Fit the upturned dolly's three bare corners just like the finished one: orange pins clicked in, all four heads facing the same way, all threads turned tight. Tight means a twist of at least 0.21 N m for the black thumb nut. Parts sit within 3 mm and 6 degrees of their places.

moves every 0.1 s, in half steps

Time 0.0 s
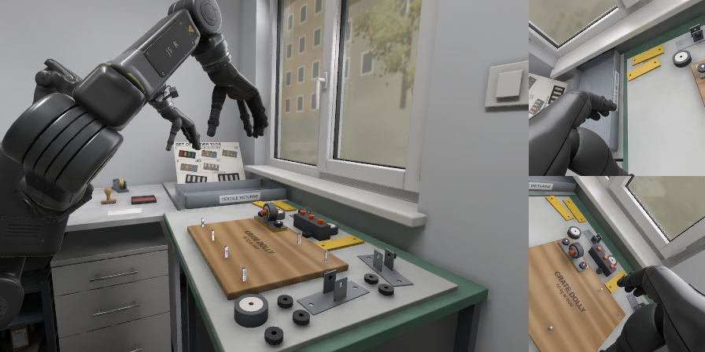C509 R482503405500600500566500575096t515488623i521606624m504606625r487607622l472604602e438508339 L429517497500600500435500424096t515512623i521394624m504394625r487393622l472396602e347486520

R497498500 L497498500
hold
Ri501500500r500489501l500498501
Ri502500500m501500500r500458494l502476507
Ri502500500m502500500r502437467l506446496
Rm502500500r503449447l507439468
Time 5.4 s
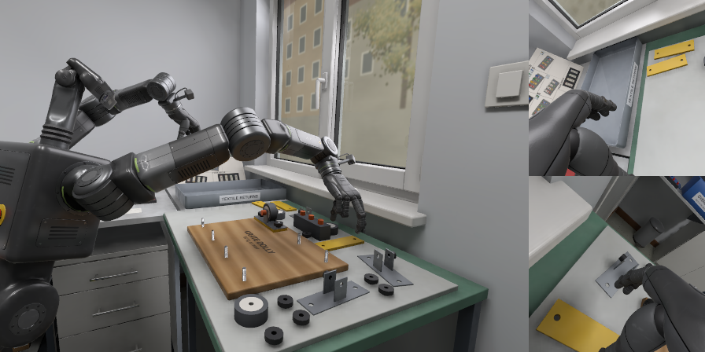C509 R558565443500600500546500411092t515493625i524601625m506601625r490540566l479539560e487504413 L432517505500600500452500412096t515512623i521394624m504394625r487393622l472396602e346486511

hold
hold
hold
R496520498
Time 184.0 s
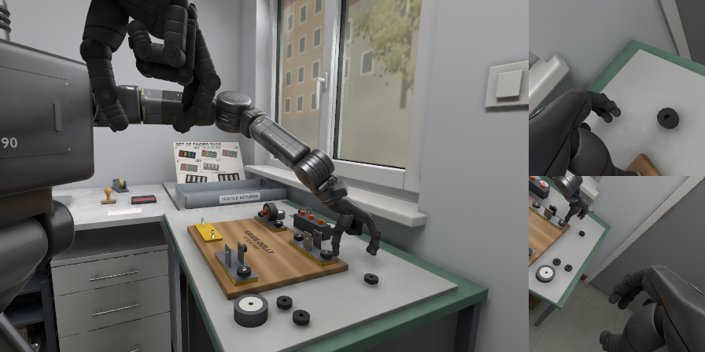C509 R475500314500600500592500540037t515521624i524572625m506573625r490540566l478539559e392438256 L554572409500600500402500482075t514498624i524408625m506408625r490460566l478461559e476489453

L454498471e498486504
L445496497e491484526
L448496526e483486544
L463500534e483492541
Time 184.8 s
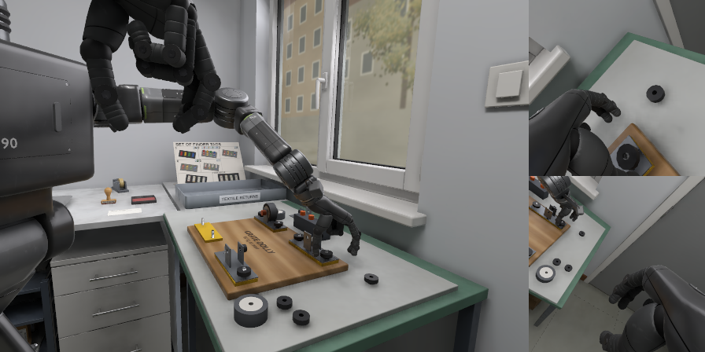C509 R475500314500600500592500540037t515521624i524572625m506573625r490540566l478539559e392438256 L542572410501600500402501482076t515499624i524408625m506408625r490460566l478461559e474486460

hold
L496498501t500493500i500507500m500506500
L492498499t500487500i500513500m500511500
L487498498t500487500i500513500m500512500
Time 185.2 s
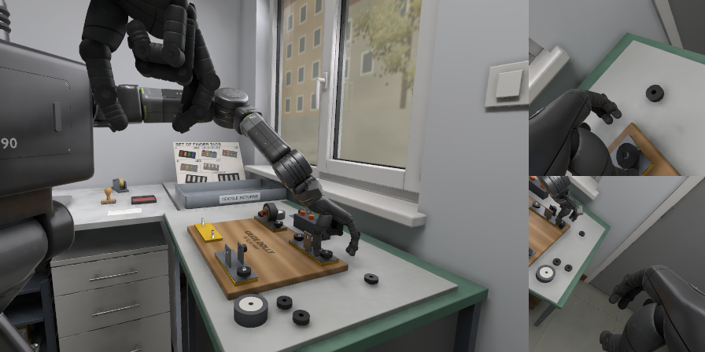C509 R474500314500600500592500540037t515521624i524572625m506573625r490540566l478539559e392438256 L542572410501600500402501482065t515493624i524414625m506413625r490460566l478461559e473486461

L486498496t500488500i500513500m500512500
L486498496500498500500t500503500i500512500m500512500
L485500497i500512500m500512500
L486500499i500512500m500512500
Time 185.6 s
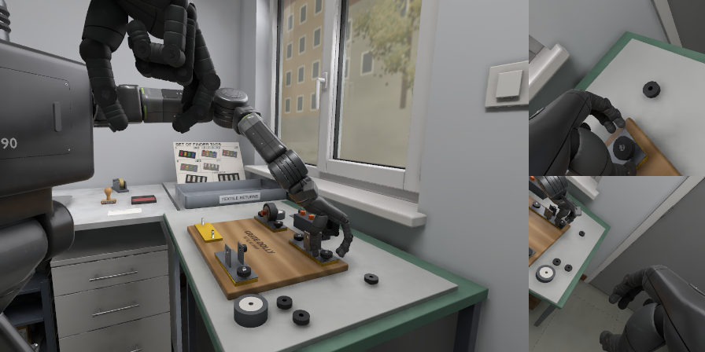C509 R475500314500600500592500540037t515521624i524572625m506573625r490540566l478539559e392438256 L539572409501600500402501482045t515489624i524430625m506429625r490460566l478461559e473486461

L489500499t501498500i500502500m500503500
L492498499t501485499i499502499m500502498r500500499l500500499
Lt500496500i500502500m500503500r499500500l501500500
Lt500495500i500504500
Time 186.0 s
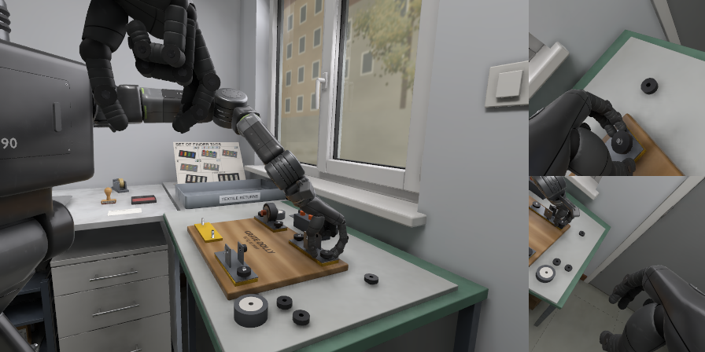C509 R474500314500600500592500540037t515521624i524572625m506573625r490540566l478539559e392438256 L537573409501600500402501481033t515482624i524435625m506434624r490460565l479461559e473486462

Lt500494501i500498501m500503501r500500501
Lt500487500m500501500
Lt500487500
Lt500494499i499505499m500504499r500500499
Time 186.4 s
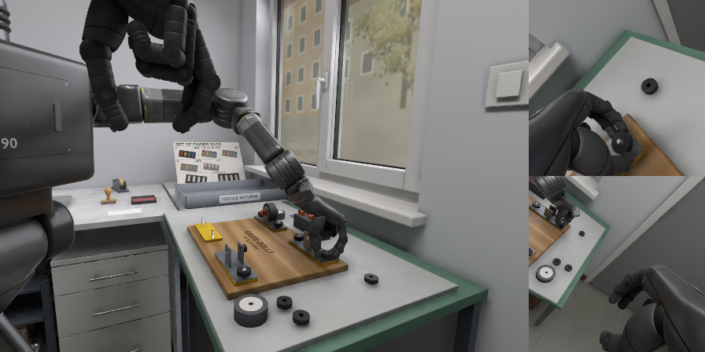C509 R474500314500600500592500540037t515521624i524572625m506573625r490540566l478539559e392438256 L538573409501600500402500482025t515475625i524434626m506436626r490460566l479461559e473486462

Lt501486496i499511497m500510496r500500497l500500498
Lt502477491i498515495m499515493
Lt503476492m499514494r500500497l501500497
Lt503474491i498514496m499515494r500500497
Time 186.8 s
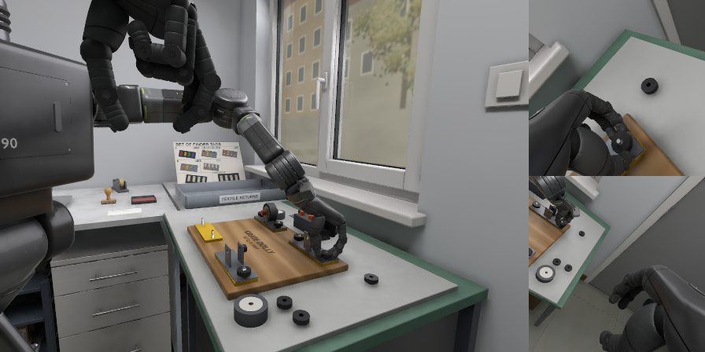C509 R475500314500600500592500540037t515521624i524572625m506573625r490540566l478539559e392438256 L538573409500600500402500482021t515474624i523437625m506439625r490460563l479461557e473486462

Lt503475492i498513496m500513495r500500497l501499497
L497496500500512500500r500500497
L497496500500536500500r500500497l500500498
L497498497500554500500t503474491i498514496m499514494l500500498e483506533
